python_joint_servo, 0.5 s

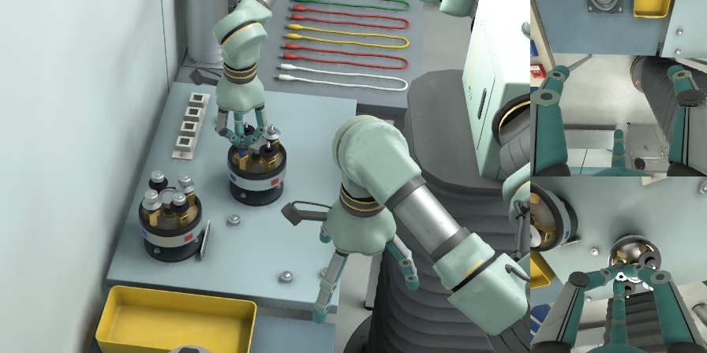R joints 97 19 -99 90 -114 99 0, 518 -54 162, 0 0 -100, -76 -65 0, 11, tips 0 -10 146, 14 8 146, -13 8 146. L joints 126 78 -95 119 -128 148 -79, 329 412 329, 0 0 -100, 45 -89 0, 142, tips 0 82 147, 71 -41 147, -71 -41 147. Torso joints 385. Base. Camera 429 1178 1266, 2 -71 -70, -100 -5 2
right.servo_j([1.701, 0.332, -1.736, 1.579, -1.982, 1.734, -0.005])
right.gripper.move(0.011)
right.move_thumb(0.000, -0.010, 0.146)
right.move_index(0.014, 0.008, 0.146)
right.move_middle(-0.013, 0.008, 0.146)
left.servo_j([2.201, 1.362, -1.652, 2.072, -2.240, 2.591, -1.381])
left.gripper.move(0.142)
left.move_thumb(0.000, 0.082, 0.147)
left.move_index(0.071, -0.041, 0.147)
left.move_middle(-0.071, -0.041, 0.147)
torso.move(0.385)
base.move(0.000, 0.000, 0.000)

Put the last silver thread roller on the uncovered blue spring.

right.servo_j([1.673, 0.331, -1.745, 1.580, -1.998, 1.711, 0.009])
right.gripper.move(0.000)
right.move_thumb(0.000, -0.004, 0.143)
right.move_index(0.002, 0.003, 0.140)
right.move_middle(-0.002, 0.002, 0.140)
